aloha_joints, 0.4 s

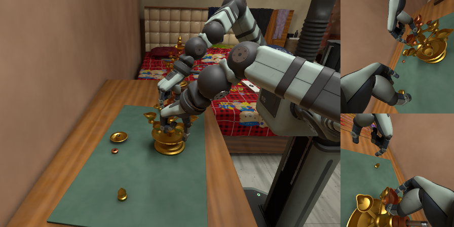R joints 145 1 57 95 41 -16 -11, 497 68 217, -2 0 -100, 91 40 -2, 20, tips 12 16 105, 12 60 106, 6 38 52, -8 36 47. L joints 140 58 63 112 59 -16 -63, 482 221 213, 0 0 -100, -83 56 0, 31, tips 12 -9 104, 12 -69 105, 5 -36 62, -8 -34 55. Torso joints 619. Base. Camera 508 693 547, -2 -87 -50, -100 1 2
[2.448, 1.009, 1.102, 1.957, 1.038, -0.285, -1.098, 0.39, 0.012, -0.009, 0.104, 0.012, -0.069, 0.105, 0.005, -0.036, 0.062, -0.008, -0.034, 0.055, 2.524, 0.010, 0.989, 1.663, 0.707, -0.286, -0.189, 0.25, 0.012, 0.016, 0.105, 0.012, 0.060, 0.106, 0.006, 0.038, 0.052, -0.008, 0.036, 0.047, 0.619, 0.000, 0.000, 0.000]

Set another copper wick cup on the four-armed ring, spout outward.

[2.448, 1.010, 1.102, 1.957, 1.039, -0.285, -1.098, 0.39, 0.012, -0.009, 0.104, 0.012, -0.068, 0.105, 0.005, -0.037, 0.062, -0.008, -0.034, 0.055, 2.537, 0.009, 0.993, 1.649, 0.712, -0.310, -0.195, 0.34, 0.012, 0.010, 0.105, 0.012, 0.068, 0.106, 0.006, 0.037, 0.055, -0.008, 0.035, 0.049, 0.619, 0.000, 0.000, 0.000]
